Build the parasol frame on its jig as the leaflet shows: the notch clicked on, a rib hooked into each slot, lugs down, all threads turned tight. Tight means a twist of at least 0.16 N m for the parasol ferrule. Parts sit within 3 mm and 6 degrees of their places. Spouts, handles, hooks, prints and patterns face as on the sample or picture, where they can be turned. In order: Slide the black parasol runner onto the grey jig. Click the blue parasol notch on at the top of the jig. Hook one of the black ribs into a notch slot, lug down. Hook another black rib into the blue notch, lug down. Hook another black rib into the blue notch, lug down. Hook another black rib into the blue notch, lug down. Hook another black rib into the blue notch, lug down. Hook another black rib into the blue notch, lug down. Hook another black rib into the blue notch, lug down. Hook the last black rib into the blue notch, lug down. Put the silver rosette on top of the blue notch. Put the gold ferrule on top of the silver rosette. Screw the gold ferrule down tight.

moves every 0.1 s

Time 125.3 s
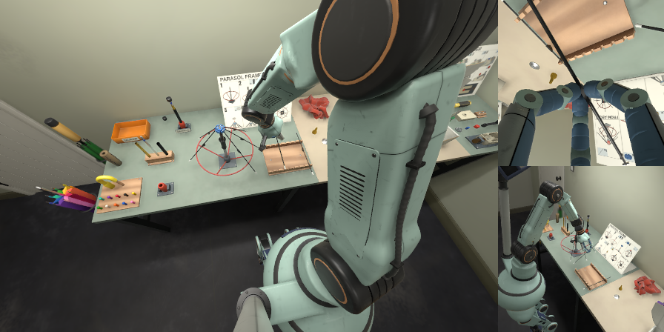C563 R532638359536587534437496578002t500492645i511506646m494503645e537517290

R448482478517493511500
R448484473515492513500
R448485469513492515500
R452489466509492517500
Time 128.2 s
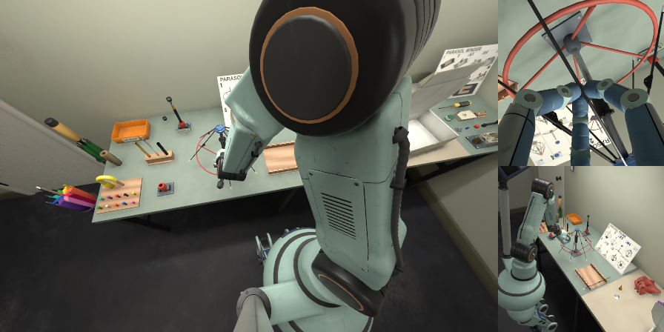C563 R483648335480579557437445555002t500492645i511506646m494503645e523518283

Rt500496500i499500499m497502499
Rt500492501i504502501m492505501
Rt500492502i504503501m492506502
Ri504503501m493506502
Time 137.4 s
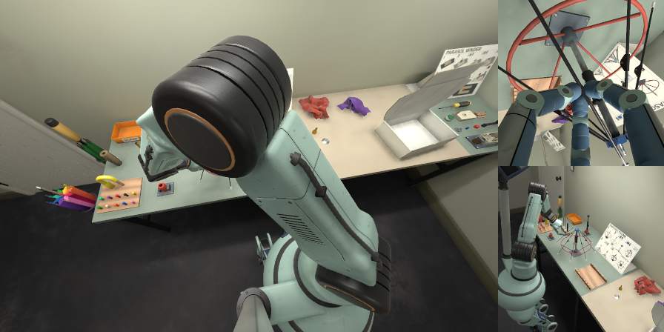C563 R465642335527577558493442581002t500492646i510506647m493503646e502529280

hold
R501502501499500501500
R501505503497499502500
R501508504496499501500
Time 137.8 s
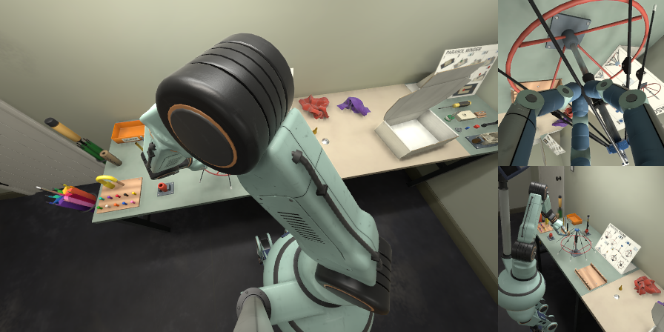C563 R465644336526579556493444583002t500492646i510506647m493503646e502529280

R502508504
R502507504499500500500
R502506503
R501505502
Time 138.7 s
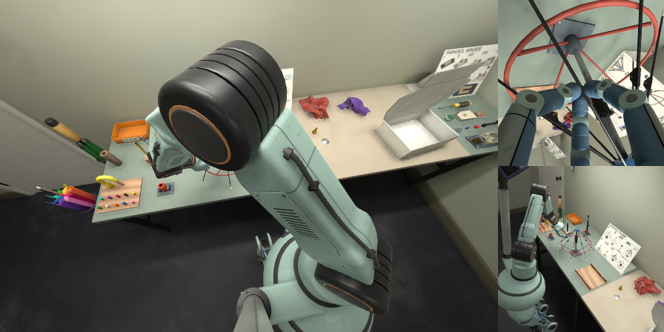C563 R466648337526580554493446584002t500492646i510506647m493503646e501532283

hold
R500501501
R500502501501501500500t500505498i493495496m505499497
Rt500502499i498498499m502500499
Rt500499500i501501500m499501500
R500501501t500496500i503502500m497501500
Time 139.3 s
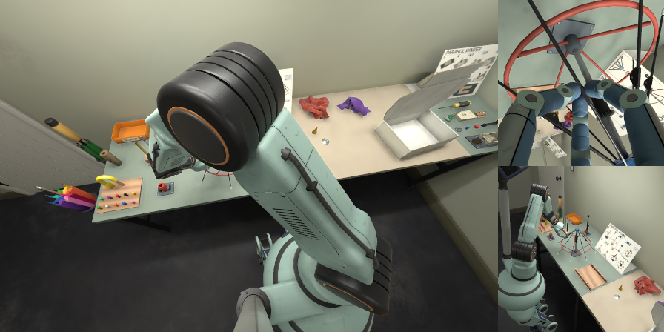C563 R466648337526579555494445583004t500491646i511507647m492503646e500532283

Rt500494500i504502500m496502500
Rt500492500i505503499m492505500
Ri502501500m494504501
Rt500498501
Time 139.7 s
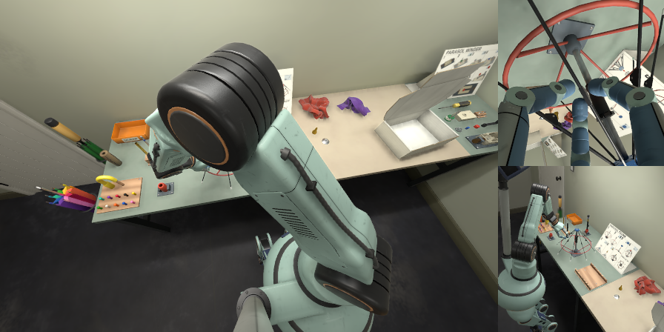C563 R466649338526579555494445583017t500483646i515509647m486507646e500532283

hold
Rm500501500
hold
hold
R498494495
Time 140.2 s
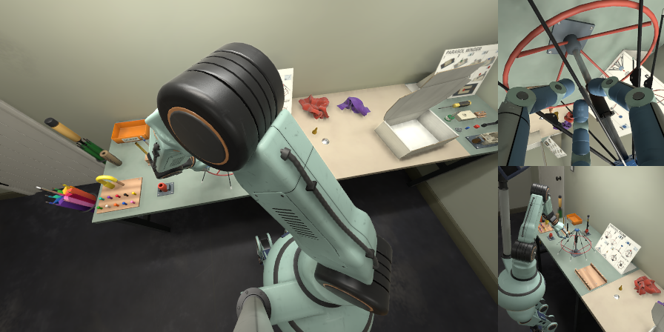C563 R466648337526579555494445583018t500483647i515509647m485508646e500532283

R496487491
R494478489
R493471488
R493469486
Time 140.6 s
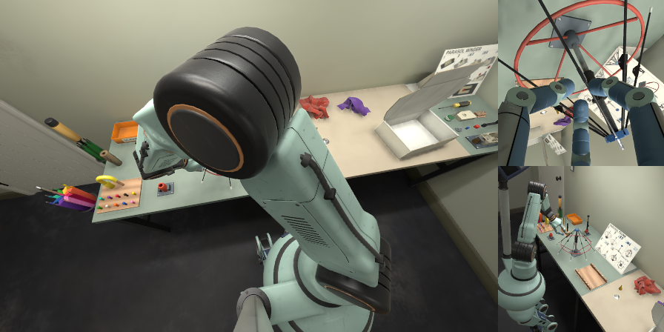C563 R463638332526579555493445583018t500483647i515509647m485508646e503527278

R494471487
R497482493
R499494498
hold
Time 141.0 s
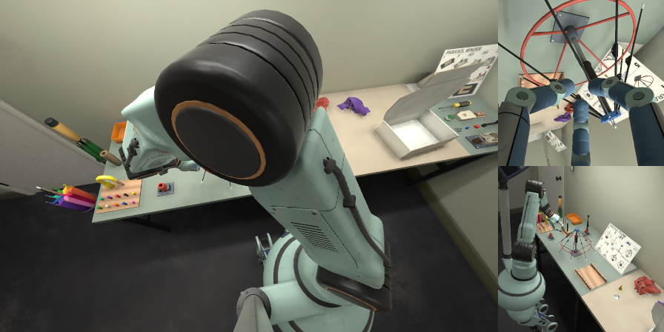C563 R462631329526580555494445583018t500483647i515509647m485508646e506524275

hold
Rt500499500
Rt500490503i508504503m492505503
Rt500469506i526515506m474515506
Rt500451503i544525503m456526503
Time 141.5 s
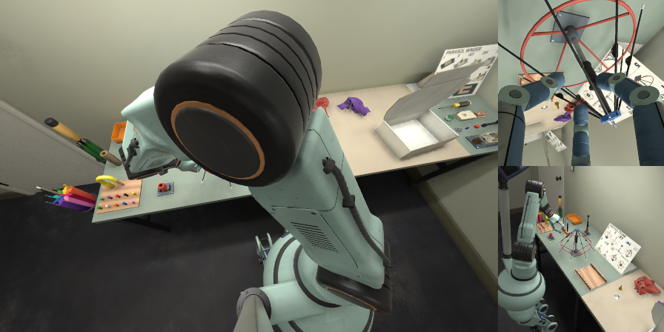C563 R462631329526580555494445583054t500463652i530517652m470517652e506524275

Rt500450497i547527496m453527497
Rt500464494m467519494
Rm483510495
hold
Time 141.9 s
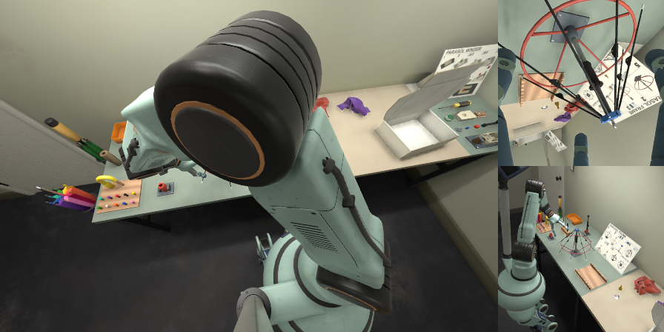C563 R462631329526580555494445583142t500419647i569540647m431540647e506524275

Rt500498499
R501499502t500505500i495497500m504498500
R508493512499499501500t500513500i490494500m510494500
R516486524499497501500i490494500
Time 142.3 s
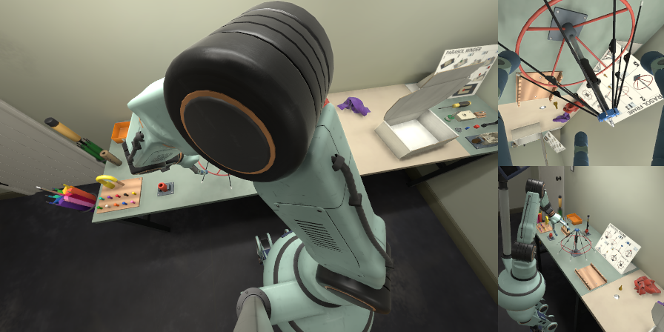C563 R464629333525580554493446584129t500427648i562536647m437536648e508523276

R526481535498496501500t500509499i491495499m508495499
R534480543497495500500t500506499i491495499m508495499
R541483545497495499500t500505500i490494500m509495500
R545487544497494499500t500506500i489494500m510495500
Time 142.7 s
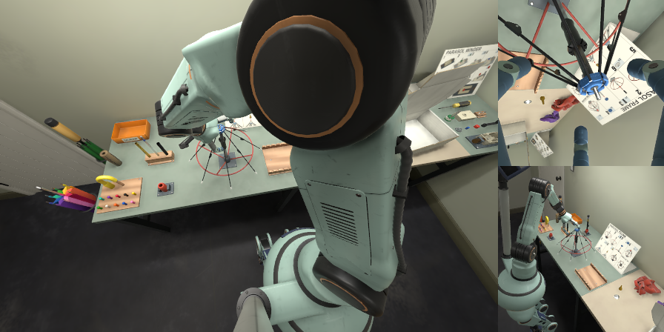C563 R479622351521582553486449585107t500436647i551529646m447530647e521517280

R548495541497493497500t500507500i489494500m510494500
R550503538496493496500t500508500i489494500m510494500
R550512534494493495500t500508500i489494497m510494500
R552520530492493494500t500508500i490494493m510494496
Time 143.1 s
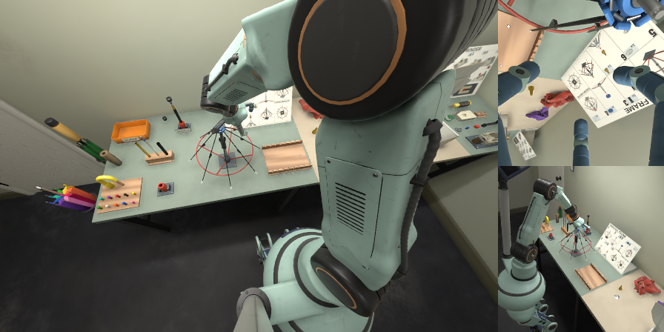C563 R501625368520585548474457587081t500445647i538522645m459524647e531516286

R552526527491493494500t500508500i488493487m510494492
R552528524491494495500t500508500i493496492m511494488
R552530522491494495500t500511494i497498494m504498494
R552530520490495495500t500512491i498499497m504498494
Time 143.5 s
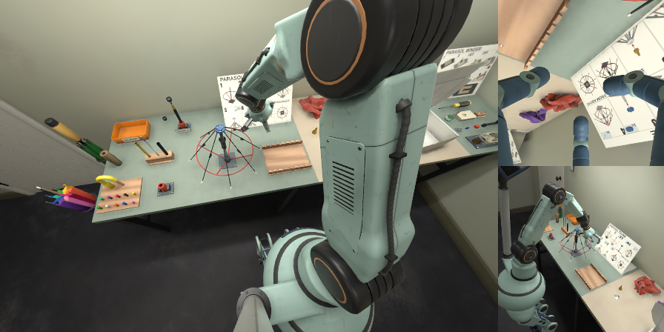C563 R525637378523590538462473589057t500458644i528516634m470517636e536521296

R553530518490495495500t500512488m503498496
R554528517490495496500t500509493m502499498
R557527515489496496500t500504501i495497498m504497498
R557525513489496497500t500499501i500499500m500500499
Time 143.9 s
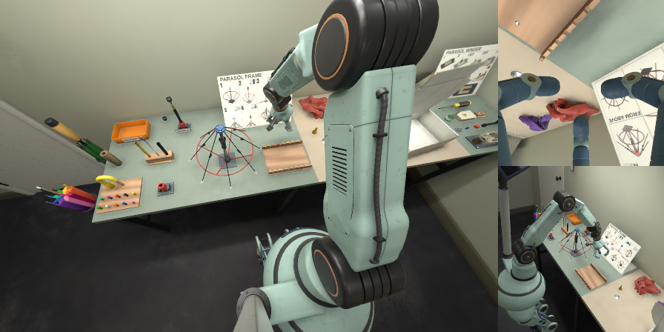C563 R549650385526593524455490589045t500468637i525515632m474515633e544529309

R558523511489496498500t500501498m499500500
R559521510489495500500t500501497i499499499m502499498
R560520509489494502500t500501496i501501500m500501500
R560520508490494503500
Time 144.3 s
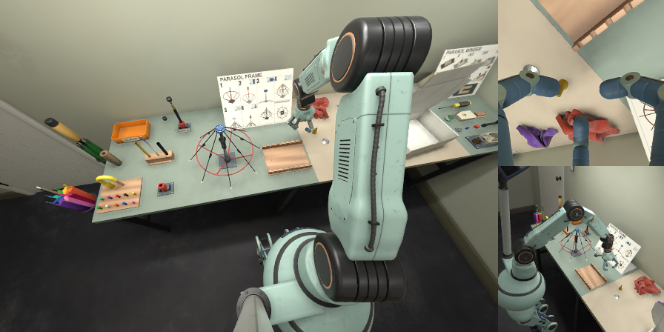C563 R576659389524597510449504586045t500468633i526514632m474515632e556539319

R560520506490493505500m499501501
R559521504491492508500
R559524503494490510500
R555527502496490511500
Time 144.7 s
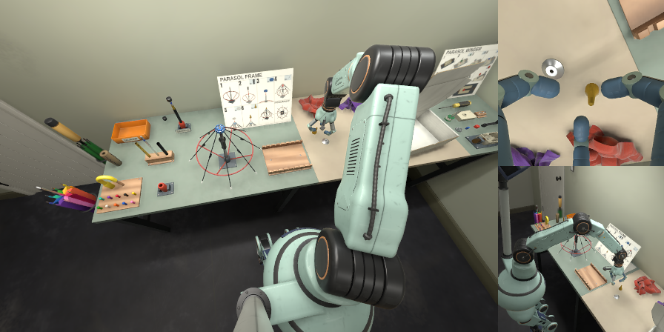C563 R601670391510599500437506578046t500468632i527515632m473516633e574552326

R544530501498491510500
R530531501500493508500
R517527500501496505500
R507521499501498502500
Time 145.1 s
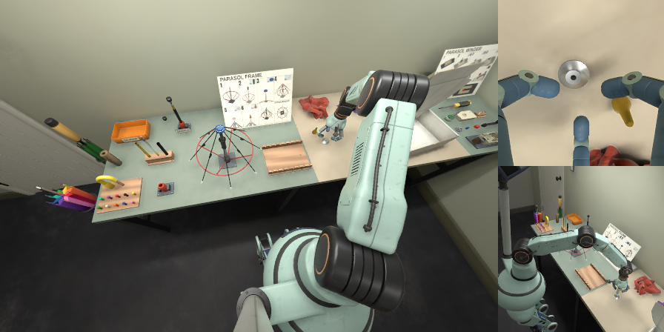C563 R613682392500600500430500572046t500468632i527515632m473516633e586566328

R502511499
R500504500
hold
hold
hold
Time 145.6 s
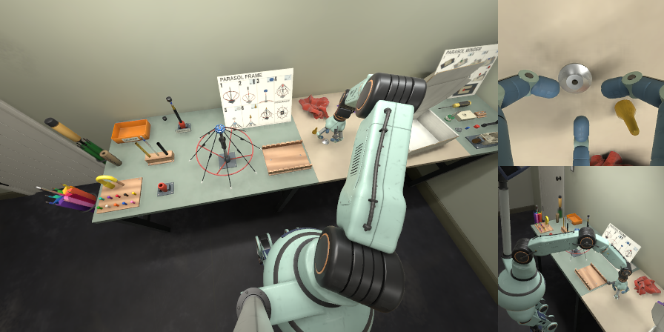C563 R613684392500600500430500572046t500468632i527515632m473516633e587568329

R500502499
R501504498
R501505498
R501505498
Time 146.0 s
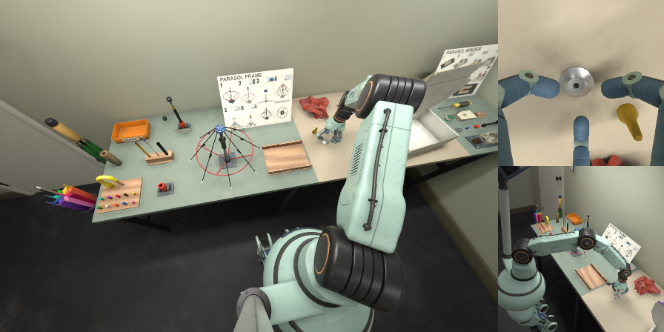C563 R613686391500600500430500572046t500468632i527515632m473516633e587568329

R501505498
R501505498
R501505498
R501506498
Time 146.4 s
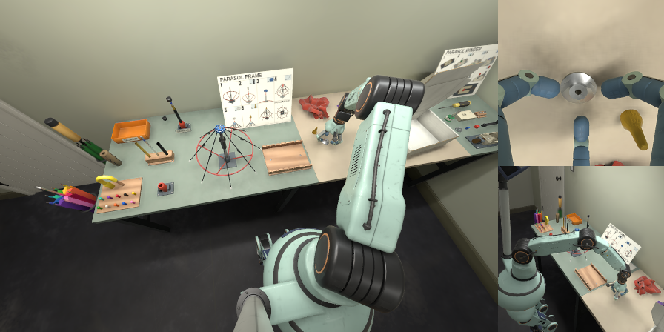C563 R614688390500600500430500572046t500468632i527515632m473516633e588569329

R501506498500500499500
R501506499
R500505499
R500505499
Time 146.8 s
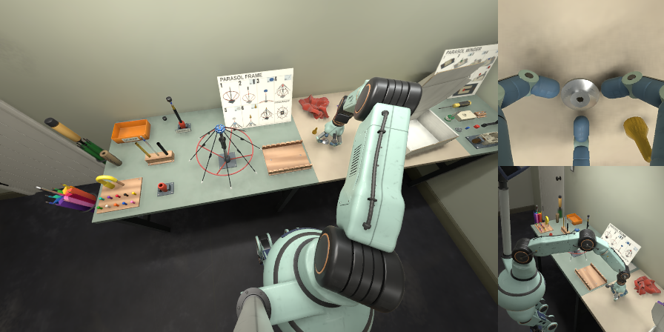C563 R614690390501600500430500572046t500468632i527515632m473516633e588571330

R500505500
R500506500
R500505500
R500500500
Rm499500501
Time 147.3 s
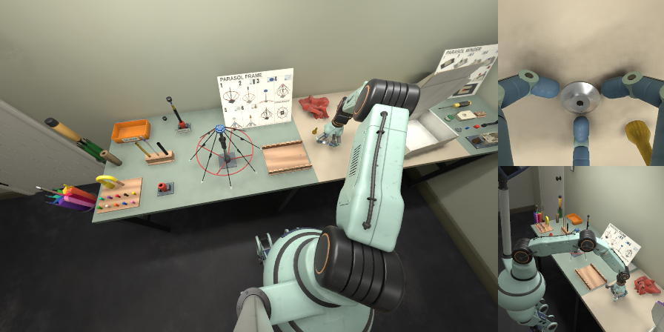C563 R614692390501600500430500572046t500468632i527515632m473516632e588572330

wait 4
R501500499t500504500i496498500m504497500
hold
Ri496498500
Rt500506500i496498500m504498500
